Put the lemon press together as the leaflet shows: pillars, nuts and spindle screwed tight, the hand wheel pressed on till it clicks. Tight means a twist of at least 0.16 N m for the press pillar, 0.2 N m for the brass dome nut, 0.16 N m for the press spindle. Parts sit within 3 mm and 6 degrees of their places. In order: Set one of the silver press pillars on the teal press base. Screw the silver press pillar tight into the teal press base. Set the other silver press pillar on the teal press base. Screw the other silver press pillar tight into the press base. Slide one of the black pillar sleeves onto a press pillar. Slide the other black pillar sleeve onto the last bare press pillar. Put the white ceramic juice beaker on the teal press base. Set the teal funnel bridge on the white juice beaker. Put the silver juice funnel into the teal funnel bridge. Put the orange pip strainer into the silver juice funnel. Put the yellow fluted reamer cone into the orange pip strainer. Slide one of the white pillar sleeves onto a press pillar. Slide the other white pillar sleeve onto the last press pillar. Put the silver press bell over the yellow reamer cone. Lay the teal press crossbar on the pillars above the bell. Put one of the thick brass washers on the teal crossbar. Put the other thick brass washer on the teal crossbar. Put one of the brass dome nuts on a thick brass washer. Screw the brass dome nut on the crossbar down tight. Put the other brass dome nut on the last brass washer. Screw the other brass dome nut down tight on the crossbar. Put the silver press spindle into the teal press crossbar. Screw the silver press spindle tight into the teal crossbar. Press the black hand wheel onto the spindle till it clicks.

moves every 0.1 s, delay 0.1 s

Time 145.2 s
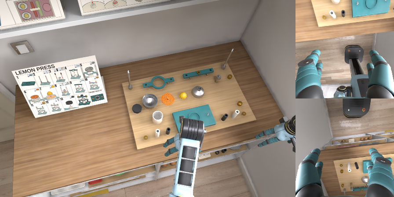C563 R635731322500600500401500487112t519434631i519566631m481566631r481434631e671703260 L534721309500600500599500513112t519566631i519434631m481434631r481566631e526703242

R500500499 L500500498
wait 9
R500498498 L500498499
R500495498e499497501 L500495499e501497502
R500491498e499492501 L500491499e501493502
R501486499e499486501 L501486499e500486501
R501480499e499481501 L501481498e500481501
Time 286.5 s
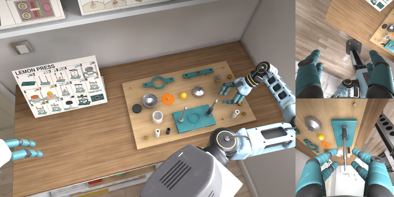C563 R593736376443580484525499403033t519475631i519525631m481525631r481476631e628676311 L412643275500600500572500569112t519566631i519434631m481434631r481566631e434624212

R443446474503500490500
R430460470503500490500e499484488
R422476468502500490500e499487498
R418489466502500490500e498489510
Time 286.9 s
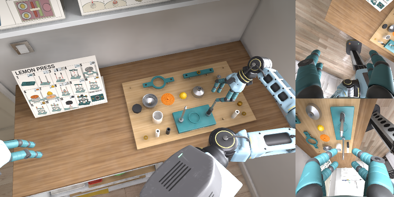C563 R577719369453587487525500403033t519475631i519525631m481525631r481475631e628670304 L412643275500600500572500569112t519566631i519434631m481434631r481566631e434624212

R417502466502499491500e496490525
R418514466503499491500e493491538
R420526468503500491500e488493554
R431531472502500492500e484499560
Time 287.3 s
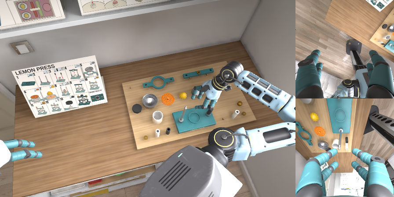C563 R552720359464593490525499403033t519475631i519525631m481525631r481475631e627666310 L412643275500600500572500569112t519566631i519434631m481434631r481566631e434624212

R452525480
R473514488
R489505494501500500500
R497501496
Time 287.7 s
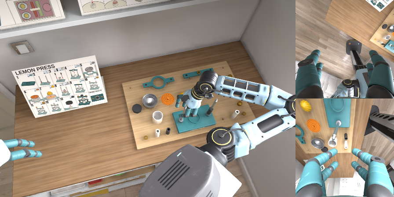C563 R537728354470595491525499403033t519475631i519525631m481525631r481475631e623666325 L412643275500600500572500569112t519566631i519434631m481434631r481566631e434624212

hold
hold
R492500498
R491500498500500499500
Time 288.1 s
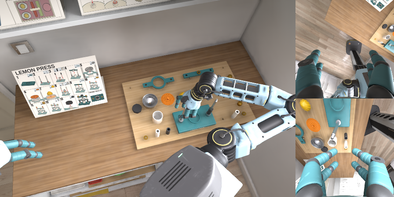C563 R537728353469595492525500403033t519475631i519525631m481525631r481475631e623666326 L412643275500600500572500569112t519566631i519434631m481434631r481566631e434624211

R492499497
hold
hold
hold
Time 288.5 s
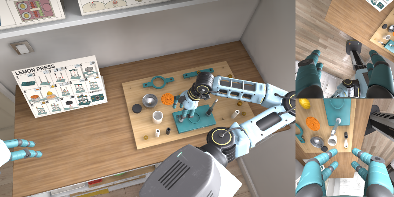C563 R535728353470595492525499403033t519475631i519525631m481525631r481475631e622667329 L412643275500600500572500569112t519566631i519434631m481434631r481566631e434624211

hold
hold
R489503500500500498500
R477507499501500497500
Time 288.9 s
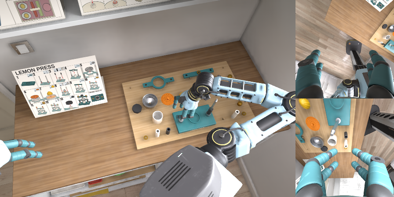C563 R535728353470595492525499403033t519475631i519525631m481525631r481475631e622667329 L412643275500600500572500569112t519566631i519434631m481434631r481566631e434624211

R464510499501500495500
R455513499502500495500
R450518498502500495500
R449525496
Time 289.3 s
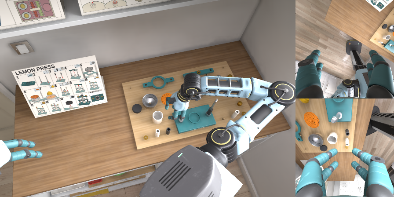C563 R524731353476597492525499403033t519475631i519525631m481525631r481475631e615671341 L412643275500600500572500569112t519566631i519434631m481434631r481566631e434624212

R459535492501500497500
R473545489501500498500
R495555487502500497500
R513562486502500497500
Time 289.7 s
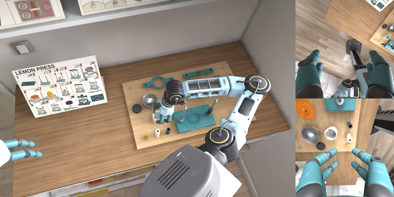C563 R512742351479598493525498403033t519475631i519525631m481525631r481475631e601682355 L412643275500600500572500569112t519566631i519434631m481434631r481566631e434624211

R526565486502500497500
R530563488502500497500
R525554491
R516542494
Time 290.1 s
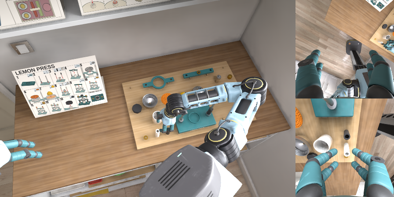C563 R519762348483598495525499403033t519475631i519525631m481525631r481475631e601686355 L412643275500600500572500569112t519566631i519434631m481434631r481566631e434624211

R508527496
hold
hold
hold
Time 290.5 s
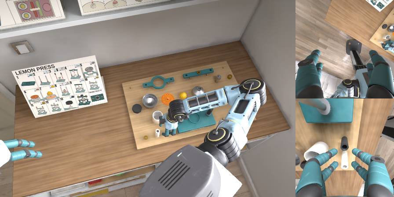C563 R521771347483598495525499403033t519475631i519525631m481525631r481475631e601688354 L412643275500600500572500569112t519566631i519434631m481434631r481566631e434624211

hold
hold
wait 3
R500508500
R500516500
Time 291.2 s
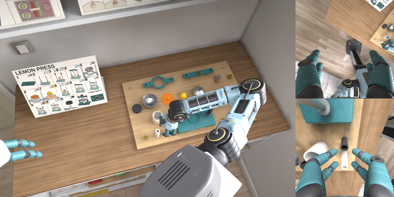C563 R521771347483598495525500403033t519475631i519525631m481525631r481475631e601688354 L412643275500600500572500569112t519566631i519434631m481434631r481566631e434624211

R500520500
R500519500
R501513499
R501507499
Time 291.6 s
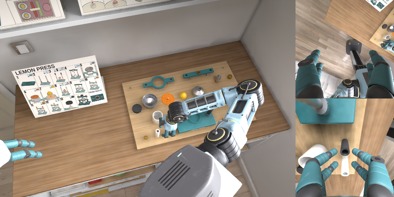C563 R521777347483598495525499403033t519475631i519525631m481525631r481475631e600690355 L412643275500600500572500569112t519566631i519434631m481434631r481566631e434624211

hold
Rt500505500i500495500m500495500r500505500
Rt500509500i500490500
Rt500504500i500496500m500495500r500505500
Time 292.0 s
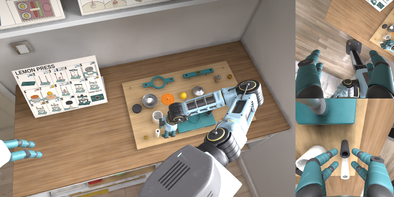C563 R521778347483598495525500403029t519478631i519523631m481523631r481477631e600691355 L412643275500600500572500569112t519566631i519434631m481434631r481566631e434624211

Rt500504500i500495500m500495500r500505500
Rt500499500i500501500m500495500r500505500
Rt500502500i500496499m500497499r500503499
Rt500505498i500490497m500492497r500508497
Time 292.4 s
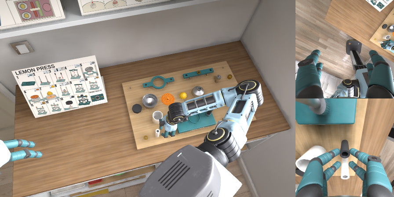C563 R521778347483598495525500403021t519482631i519519631m481517631r481483631e600691355 L412643275500600500572500569112t519566631i519434631m481434631r481566631e434624211

Rt500510497i500484495m500487495r500513495
Rt500510496i500485494m500487495r500513495
Rt500511496i500484494m500490496r500510496
Rt500509497i500487495m500497499r500503499
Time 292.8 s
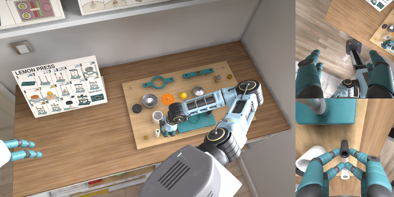C563 R521778347483598495525500403017t519483630i519516631m481507627r481493627e600691355 L412643275500600500572500569112t519566631i519434631m481434631r481566631e434624211

Rt500506499i500491497m500502501r500497501
Rt500504499i500493498m500504502r500496502
Rt500505499
hold
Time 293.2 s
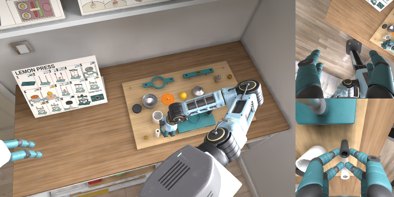C563 R521778347483598495525500403018t519483631i519517631m481509628r481491628e600691355 L412643275500600500572500569112t519566631i519434631m481434631r481566631e434624211

hold
R500487499
R500474499
R501456500500498500500
R503443500500497500500i500491497m500499499r500501499
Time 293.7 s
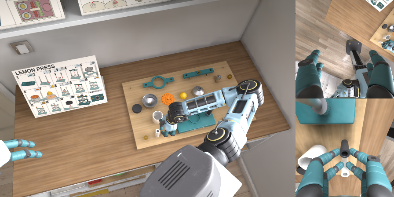C563 R521775347483598495525500403018t519483631i519517631m481510629r481490629e600690354 L412643275500600500572500569112t519566631i519434631m481434631r481566631e434624211

R506430502500493500500t500507498i500490497m500498499r500502499
R510420505500490500500t500508497i500488496m500496498r500504498
R516415510500488500500t500509497i500486495m500495498r500505498
R522414514500487500500t500509497i500485494m500494498r500505498e524470474
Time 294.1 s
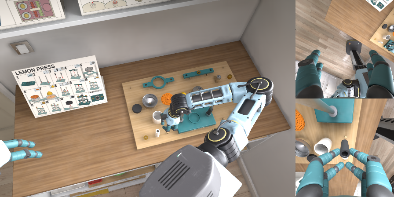C563 R522756348483598495530500405017t519484631i519517631m481509628r481492628e605681351 L412643275500600500572500569112t519566631i519434631m481434631r481566631e434624211

R530417520499486500500t500510496i500483493m500494497r500505497e526475469
R535422524499486500500m500495498r500505498e525481468
R537436526499488500500e520488472
R535453525499491500500e516490476
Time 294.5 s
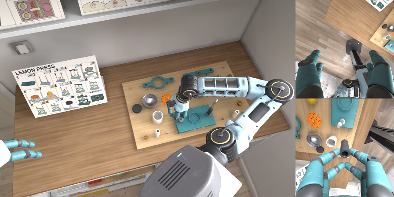C563 R530730354484599493543501410016t519484630i519517631m481506627r481494627e614672342 L412643275500600500572500569112t519566631i519434631m481434631r481566631e434624211

R526477518e510494484
R517497511e506496490
R508505505
Rt500506498i500488496m500501500r500499500
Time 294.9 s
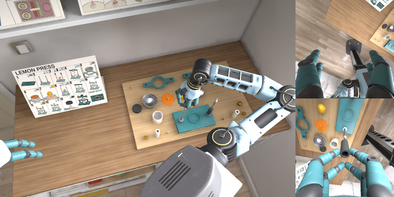C563 R539720361484598491550500413016t519484630i519517631m481506627r481494627e618669336 L412643275500600500572500569112t519566631i519434631m481434631r481566631e434624211

Rt500503499i500492497m500504501r500496501
hold
Rt500504499r500497501
hold
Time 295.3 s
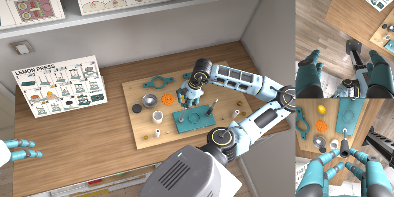C563 R540721362485598491550500413017t519483630i519517631m481509628r481491628e618669336 L412643275500600500572500569112t519566631i519434631m481434631r481566631e434624211

hold
L500502498
R500499499e500507501 L500506498e499506501
Re499512501 L500510498e499511501
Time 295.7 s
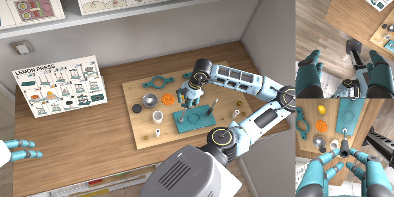C563 R540721362485598491550500413017t519483631i519516631m481510628r481490628e618669336 L412643275500600500572500569112t519566631i519434631m481434631r481566631e434624211

R501498499e499518502 L500515498e500517502
Re499522503 L501519499e500520501
Re498526504 L501523499e500524501
Rt500506498m500499500r500501500e497529505 L501525499e500526501
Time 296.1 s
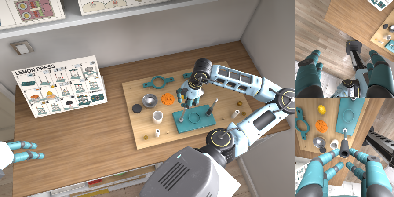C563 R540721362485598491550500413017t519483631i519516631m481510628r481490628e618673336 L412647275500600500572500569112t519566631i519434631m481434631r481566631e434629211

Rt500505499i500493498m500500501e496531506 L500527498e500528501
R500500498t500506498i500491497m500499500r500502500e496531508 L500526498e500527501
Rt500507498i500489497m500497499r500503499e495529508 L500525498e500526501
Rt500508497i500488495m500496498r500504498e495526508 L500523498e500523501
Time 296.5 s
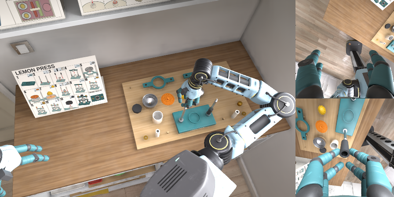C563 R540721362485598491550500413017t519483631i519517631m481510629r481490628e617682337 L412655275500600500572500569112t519566631i519434631m481434631r481566631e434637211

Rt500509497i500486495m500495498r500505498e495522507 L501520498e500520501
R500500499t500506498i500491497m500501500r500499500e496518506 L501516498e500516501
Rt500505499i500493498m500503502r500497502e498512504 L501510498
hold
